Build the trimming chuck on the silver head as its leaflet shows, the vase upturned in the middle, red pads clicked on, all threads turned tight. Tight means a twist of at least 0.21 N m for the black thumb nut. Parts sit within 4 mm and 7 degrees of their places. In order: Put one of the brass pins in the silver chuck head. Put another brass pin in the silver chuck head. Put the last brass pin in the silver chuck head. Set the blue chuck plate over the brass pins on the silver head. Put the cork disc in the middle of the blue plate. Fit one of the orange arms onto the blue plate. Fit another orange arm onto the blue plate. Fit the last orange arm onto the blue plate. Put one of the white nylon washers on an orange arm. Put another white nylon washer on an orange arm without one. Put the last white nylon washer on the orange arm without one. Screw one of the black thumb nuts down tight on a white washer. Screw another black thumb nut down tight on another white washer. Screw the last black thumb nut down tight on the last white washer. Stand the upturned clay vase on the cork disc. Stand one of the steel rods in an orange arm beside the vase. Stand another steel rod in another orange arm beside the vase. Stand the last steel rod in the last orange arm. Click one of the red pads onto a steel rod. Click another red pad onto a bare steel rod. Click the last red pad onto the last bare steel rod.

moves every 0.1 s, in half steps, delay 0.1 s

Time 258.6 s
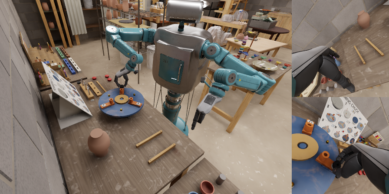C538 R458647472499600500401499484027t516524624i525566625m506567626e438574528 L561625368500600500566500576072t515512623i516394624m506456574e644597408

R500498500500398500500t500497500i499506500m500506500
R500498500500396500500t500499500i499507500e488490611
R500500500500396500500i499505500m500502500
R500500500500396500500i500501500e504492596
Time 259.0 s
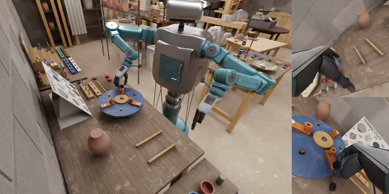C538 R458647472499600500438500421036t516522624i524573625m506572626e436572549 L561625368500600500565500576072t515512623i516394624m506456574e644597408

R498500501502398499500i500499500
R498498501500414497500t499500500
R499498498499430498500e507470515 Le499500498
R499500498499438498500
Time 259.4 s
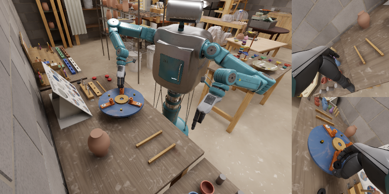C538 R458647473499600501498501400035t515522624i524572625m506572625e437568559 L561625368500600500565500576072t515512623i516394624m506456574e644596408

R497498500500442500500e504470486
R496498498500446500500m501500500e499496493
R499500498500448500500e493530498
R502502499500446500500e492550503
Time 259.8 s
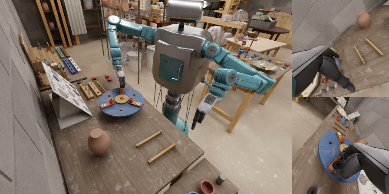C538 R458646472499600500536500407034t515522624i524572625m506569625e437567558 L561625368500600500565500576072t515512623i516394624m506456574e644596408

R502502499501434502500m501504501e491562495
R500502500503416500500
R501500502502404499500m500501500
R502498499499398498500
